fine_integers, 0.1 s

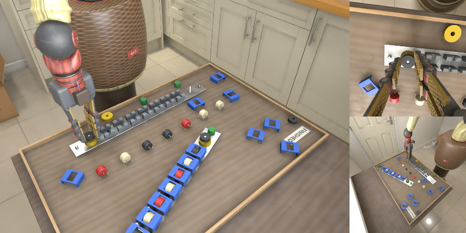R 403 -380 54, 0 0 -100, 8 100 0, 28. Base. Camera 940 -641 599, -48 57 -67, 78 63 -2
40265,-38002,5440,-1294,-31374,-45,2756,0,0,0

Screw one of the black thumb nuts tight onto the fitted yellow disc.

40264,-38033,5084,-9108,-30049,-56,1772,9,-1,-1
